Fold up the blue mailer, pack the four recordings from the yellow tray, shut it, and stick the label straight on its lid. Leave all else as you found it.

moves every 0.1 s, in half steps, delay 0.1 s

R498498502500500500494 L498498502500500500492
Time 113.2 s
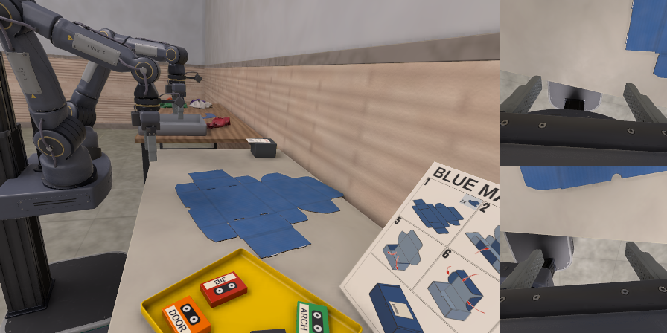C518 R431561448500600500541500409110e359474434 L429546540500600500540500409110e355479565

R501496508500490500500 L498500510500510498500
R504494521500474498485 L502504523499524496478
R508492538498458498500 L504506535497540491500
R512490549498444498488 L506508546496552489478
R513490555499436496500 L509508554496558487500
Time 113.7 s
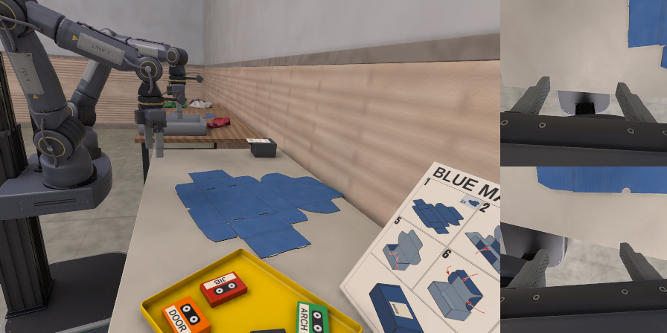C518 R433559455501600500565499424086e362474434 L430548547505600498515497401074e353479570

R513490555501434496490 L509510554496560487486
R513488557501434496500 L507508554496562487500
R514488557498434498491 L507510554496562487490
R515490555498434498500 L505510552498560487500
R513490553501436496496 L505508552498560487500
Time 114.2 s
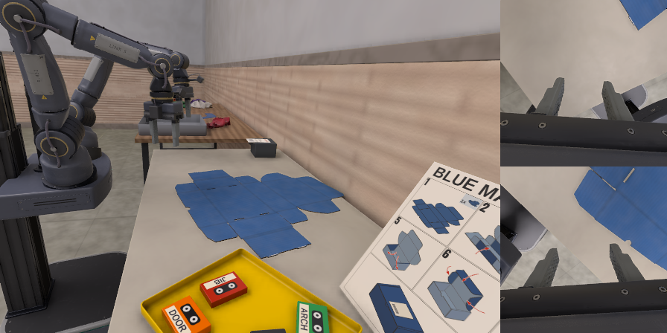C518 R438557470503600500597497475067e369474435 L433551561513599489460495409050e349480581

R513490553501436496500 L506508550496560487500
R513488555501436496500 L507508552496562487500
R514490557498434498500 L506510548498556489500
R515490555499436496500 L504506537497544491500
R512490549501442496500 L500502524499528494500
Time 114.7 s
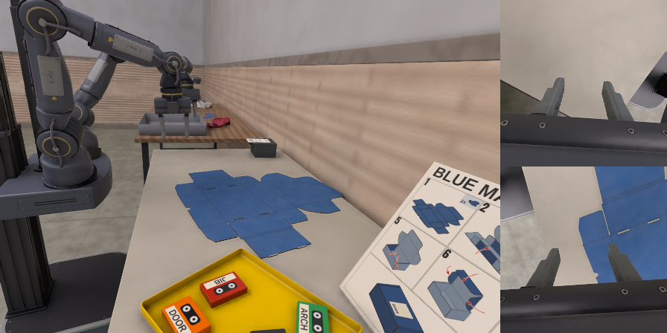C518 R442555483505600502596494529063e376475437 L435553573514597480422498437050e349483588

R508490538500454498500 L498500510501512496500
R504494525500468498500
R502498511
hold
R498498500500500500500
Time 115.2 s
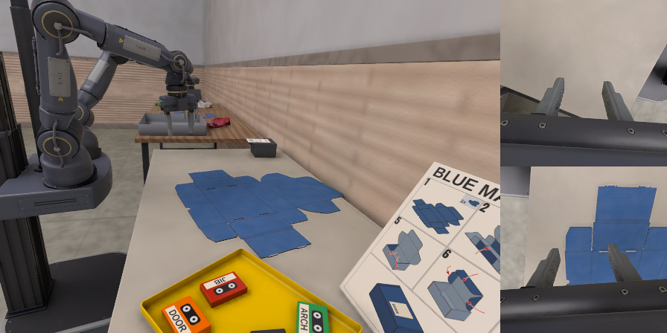C518 R444553490506600504583493556063e381476440 L435553575515597478417500444050e349485591

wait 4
R496498497 L496498499
hold
hold
hold
R498500500
R498510500e502512500 L498510500e504514501
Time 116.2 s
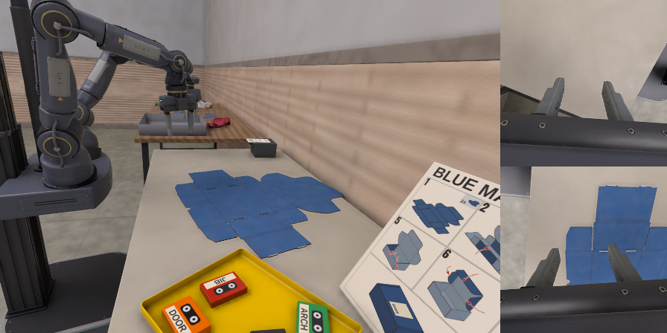C518 R444553490506600504583493556063e381476440 L435553575515597478417500444050e349484591

R498526500e502530500 L498526500e504532501
R498542500e502544500 L498542500e504544501
R498546500e504546501 L498546500e504548501
R498542500e502544500 L498542500e504544501
R498532500e500538500 L498532500e502538498
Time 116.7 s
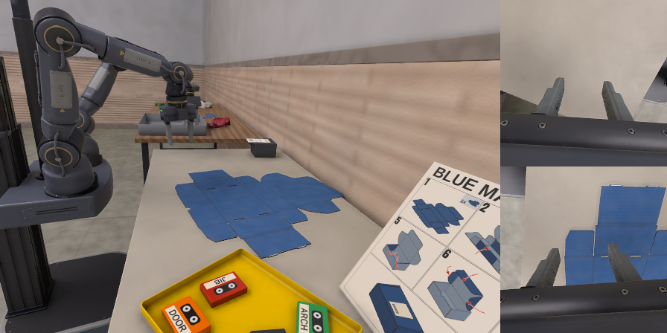C518 R444564490506600504583493556063e381485440 L435564575515597478417500444050e349495591

hold
R498502500 L498500500500500500500
L498498500
hold
hold
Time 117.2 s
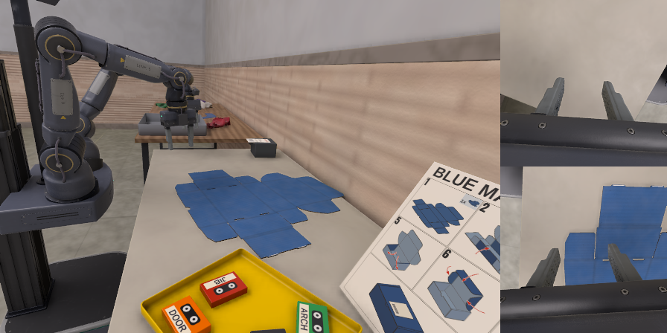C518 R444566490506600504583493556063e381488440 L435565575514597478417500444050e349497590

hold
B501495499
B503484497
B504471494
B506460491
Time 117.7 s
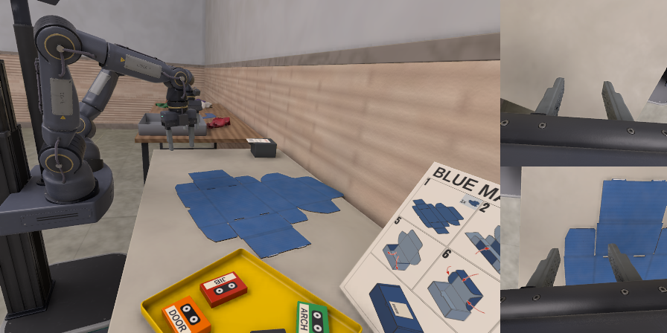C518 R447566485506600504583493555063e384488434 L439566569514596478417500445050e353497585

B507451489
B509443487
B509438486
B510434486
B510435486
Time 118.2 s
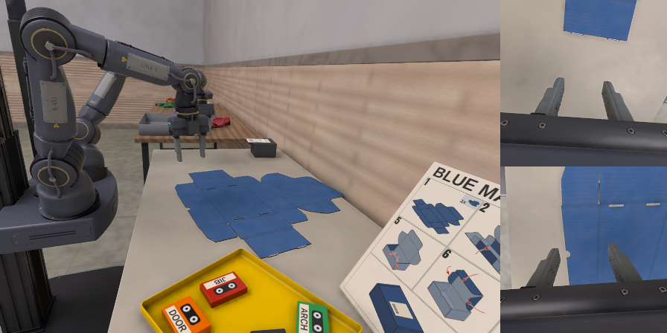C518 R462566452506600504586493551063e397488405 L459566537513597478414500449050e373497558

B509437486
B508442487
B508450489
B507458491
B505469493
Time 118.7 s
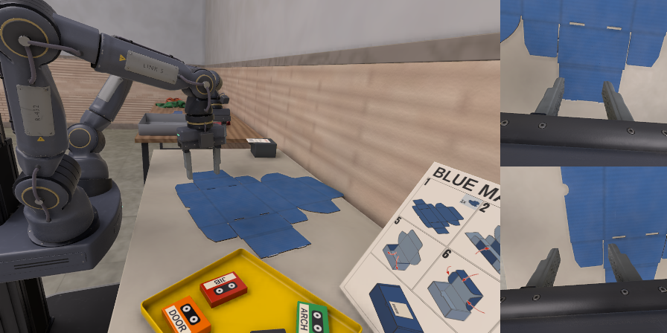C518 R475566421506600504588493547063e408488377 L476566505512597477412500453050e391497530

B503480495
B501492498
hold
hold
hold
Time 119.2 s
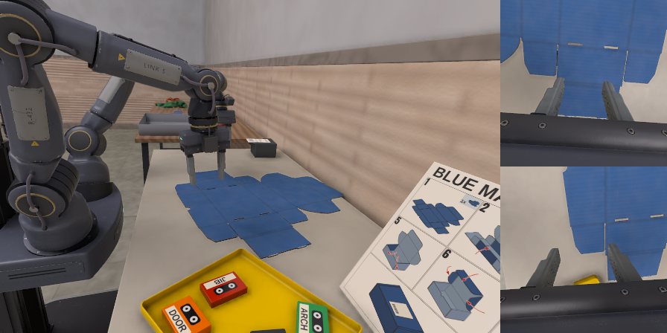C518 R477566416506600503588493546063e410488372 L478566501512597477412500453050e394497526

hold
hold
hold
R497500504 L500500498
R489512514 L509510483
R483528530 L522522465
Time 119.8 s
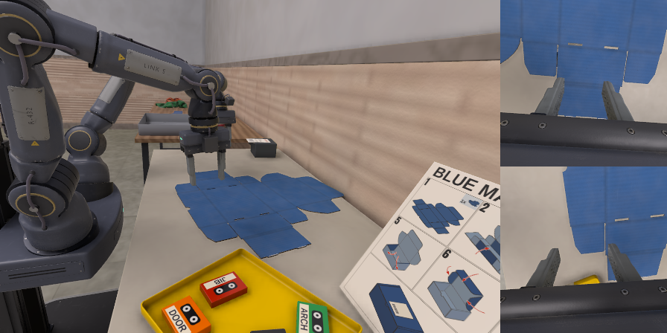C518 R477566416506600503588493546063e410488372 L479566500512597477411500453050e396497525

R476542547 L535534449
R470550558 L543540438
R467554563 L546544433
R467552559 L546544435
R471544552 L546544433
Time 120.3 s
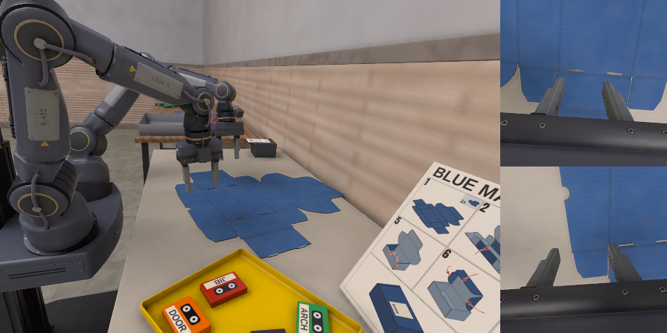C518 R470579430506600503588493546063e418489377 L489576485512597477411500454050e410504518

R477532539 L543542436
R484520522 L538536442
L530528456
R498498502 L516514476
L503504492
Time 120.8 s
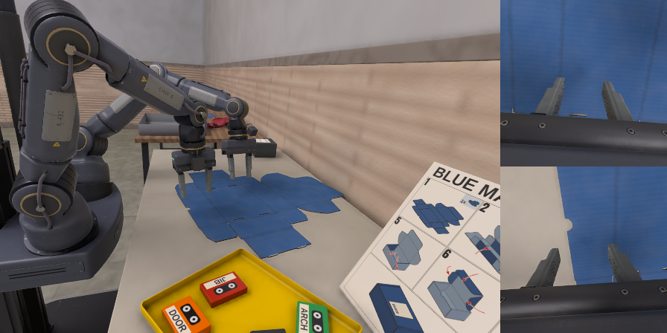C518 R467585436506600503588493546063e421490379 L499586471512597477411500454050e421511510

hold
hold
R498508500 L498516502
R498518500 L498536502
R500524500 L500550502
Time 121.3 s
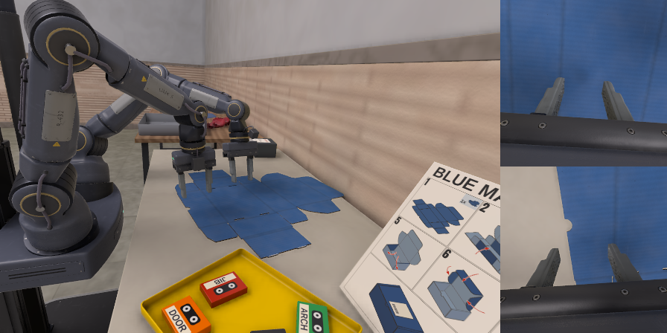C518 R467586437506600503588493546063e422490380 L499588470512597477411500454050e421512510

R500522500 L498552500
R500522500 L498544500
R498522500 L498532500
R498522500 L498526500
R500520500 L498534502
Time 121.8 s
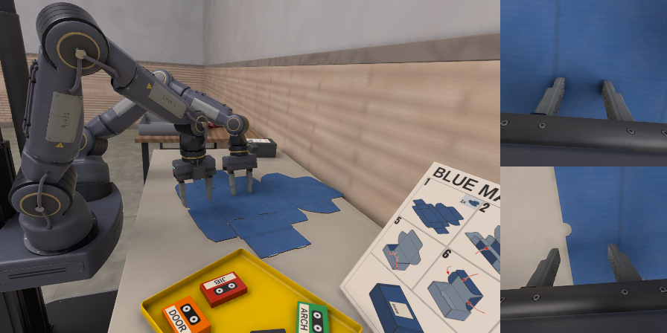C518 R467592437506600503588493546063e425491381 L499598470513596477411500453050e423515511

R500512500 L498536502
hold
R500500500
hold
L496538501
R502506502 L494538501
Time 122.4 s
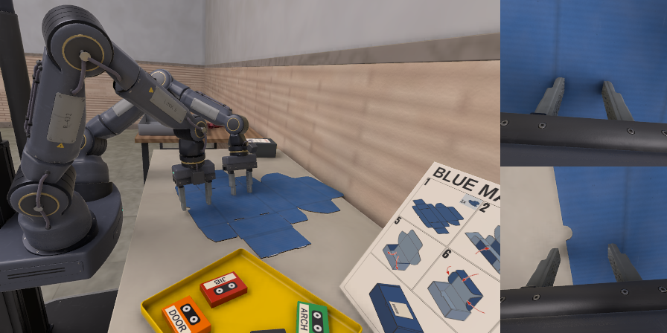C518 R467595437506600503588493546063e427492382 L499598470513596476411500453050e424515511

R504512503 L492538501
R504518503
R504518501
R508512503
R511504506
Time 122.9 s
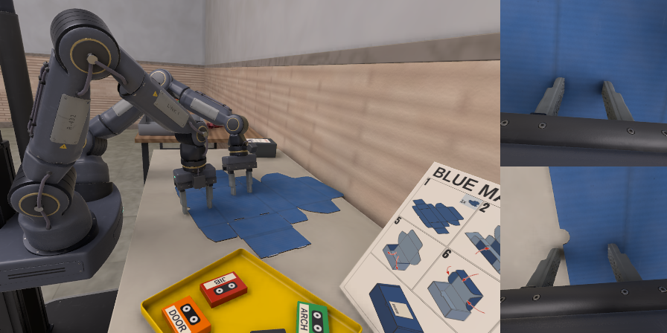C518 R467598437506600503588493546064e429493384 L499598470513596476411500453050e423515511

R517502509
R519502509
R515496509
R513490506
R515478509506500491500
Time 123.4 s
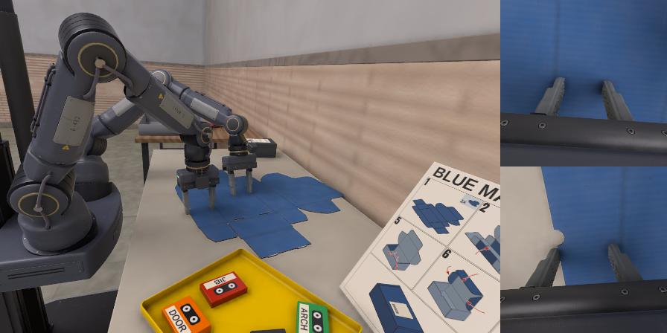C518 R469598438504600502589495546065e431494385 L499598470513596476411500453050e423515511

R517466509509500485500
R520456512509500481500
R524452512512500480500
R530450517516500480500
R537448521520500479500
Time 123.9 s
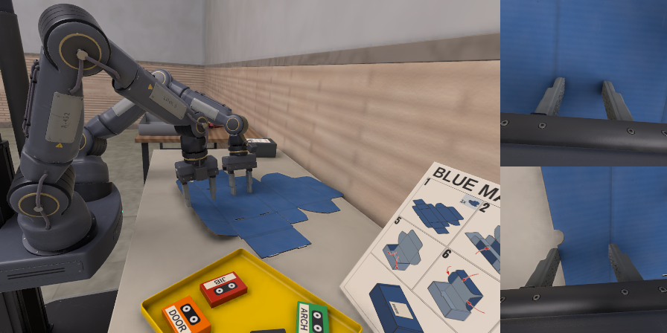C518 R470589438514599507588485546065e423490380 L499598470513596476412501453050e423515511

R545450524524500480500
R550456527526502480484
R556468528525502482500
R558482530527502482471
R560500531528502480500
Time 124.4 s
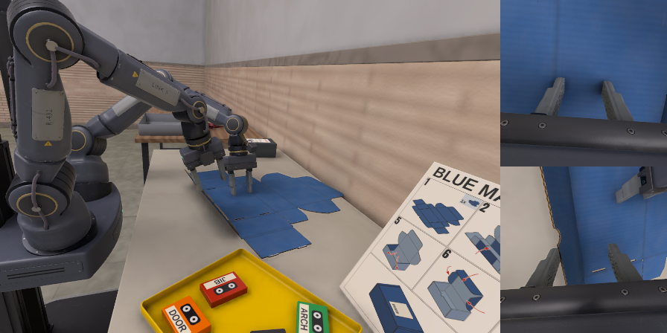C518 R480577443526593525585466540064e418489376 L499598470513596476412501453050e424515511

R554522530525504482470
R547540524525504486500
R535546518522504490500
R522526512 L492538501
R507508505505500497500
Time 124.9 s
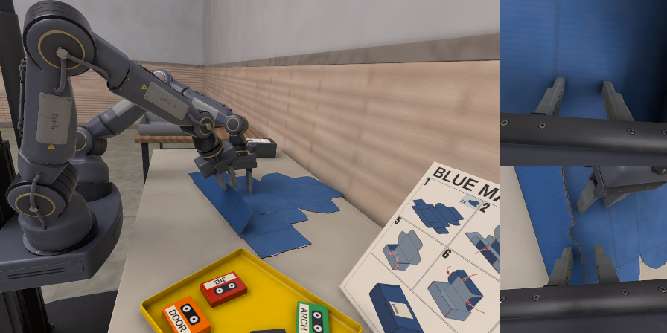C518 R492582449537583542581449528028e424492377 L499598470513596476412500453050e423515511

hold
hold
R485484493491500503508
R469468482484500509500 L494538501
R456466474488512512500
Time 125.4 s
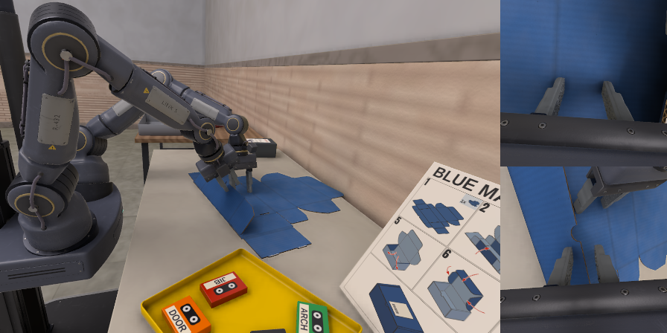C518 R490581448536584539582451530028e421490376 L499598470513596476412500453050e423515511

R451476465493524515493
R448484463499534516500
R454486460503538517488
R469492454507542515500
R487498445514550515484
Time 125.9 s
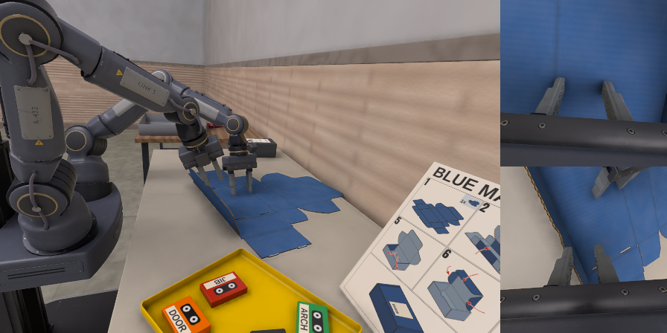C518 R478575440533590529592462512028e410488373 L499598470513596476412500453050e423515511

R501504433518560515500
R507506426522566514496
R507506424524570514500
R507504424524572514493
R507506422524570514500
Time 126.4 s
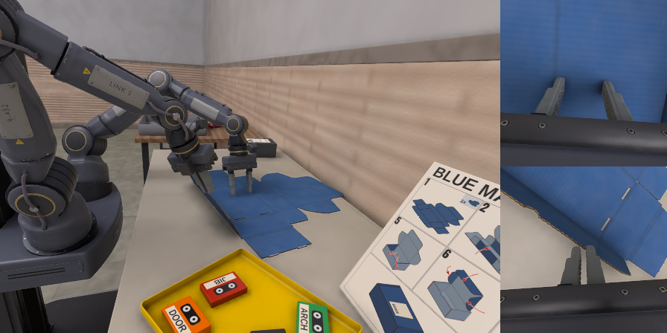C518 R478576420537589526584480449000e397487368 L499598470513596476412500453050e423515511

R509506424522568514500
R507504436518558511500
R504504452515544509500
R503502472509524506500
hold
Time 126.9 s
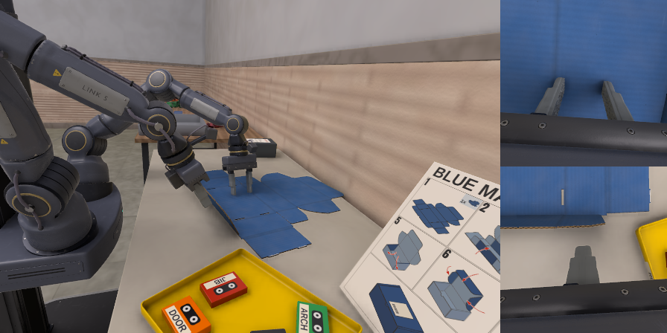C518 R479577404540589522548500412000e391487368 L499598470513596476412500453050e423515511

hold
R500500502498500500500
hold
hold
hold
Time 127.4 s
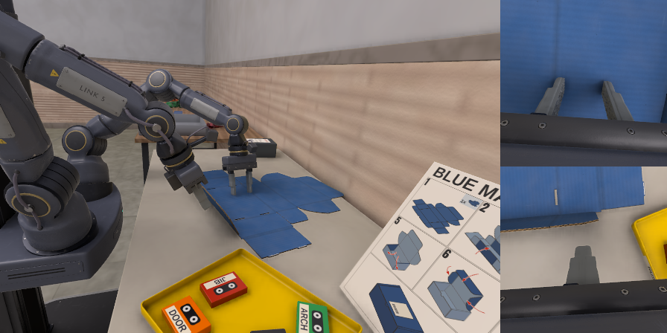C518 R479577403540589521547500412000e391487368 L499598470513596476412500453050e423515511

hold
R502502502
R504502503
hold
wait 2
R513522508
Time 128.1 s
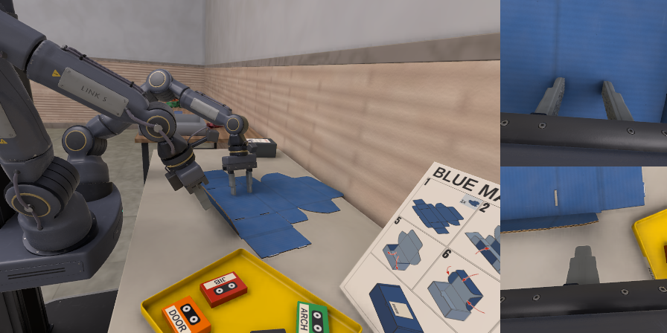C518 R479577403540589521547500412000e392487368 L499598470513596476412500453050e423515511

R526544515
R533562520
R533564520
R531560518
R528548515
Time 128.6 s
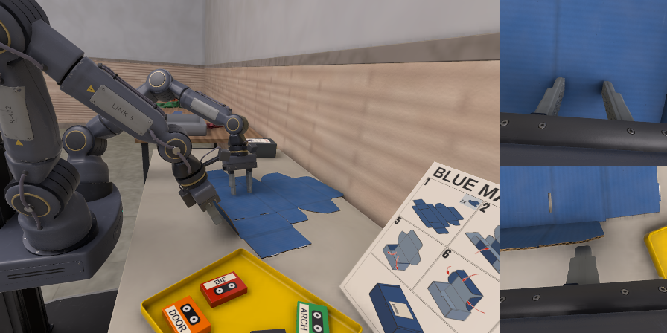C518 R487592408540589521547500412000e410488371 L499598470513596476412500453050e423515511

R530530515
R531510518
R535492518
R537482521
R534478528500500500500
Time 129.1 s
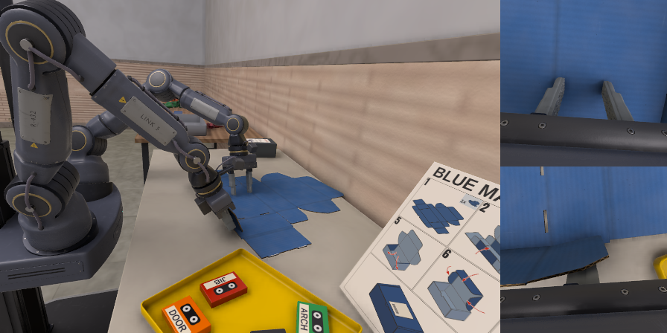C518 R496594412540589521547500412000e420491374 L499598470513596476412500453050e423515511

R529478533500500502500
R520480540497500508500
R511482544494500511500
R500486547492500513500
R490490545491500515500
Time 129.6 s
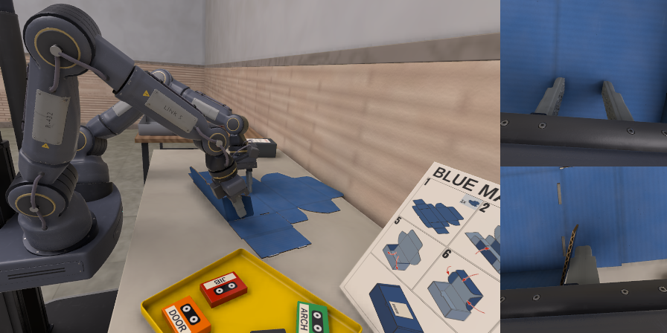C518 R500590422533593518547500412000e425492379 L499598470513596476412500453050e423515511

R482494546491500517500
R474496544491500517500
R465502539494500513500
R460510530497500508500
R456516521
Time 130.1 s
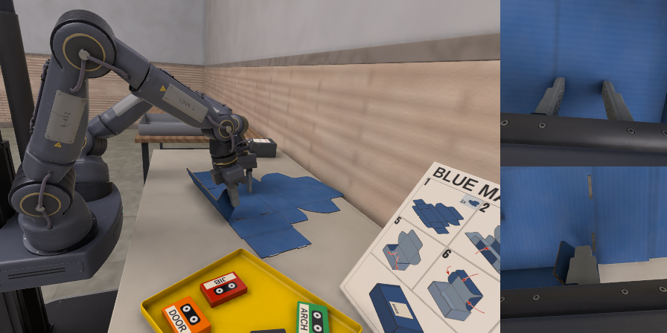C518 R493590432522597512547500412000e428492385 L499598470513596476412500453050e423515511

R459518513
R475512506
hold
R498500500
hold
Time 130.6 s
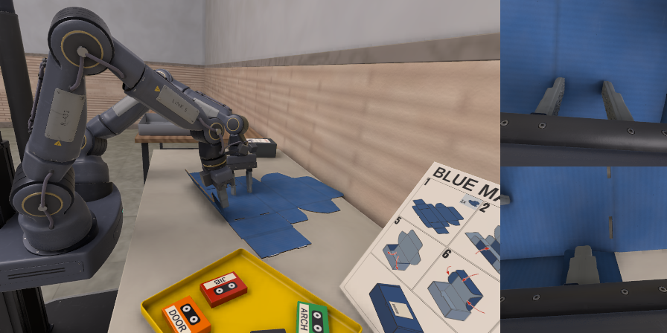C518 R488592434522597512547500412000e426491385 L499598470513596476412500453050e423515511

hold
hold
R502482502
R501458504
R502434498
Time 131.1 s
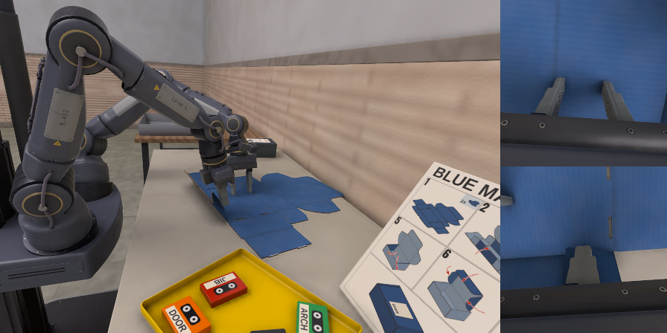C518 R488588435521597512547500412000e425490384 L499598470513596476412500453050e423515511

R502420490
R507424485
R515438484498500502513
R532460489497500504500
R551480497497500506534
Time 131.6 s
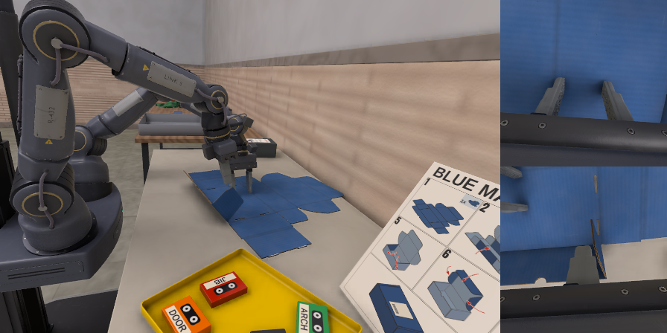C518 R491571431521597511547500412000e420489381 L499598470513596476412500453050e423515511

R577498503494500509500
R598506507494500511532
R602520507494500511500
R600534507496500511500
R592552508498500512500
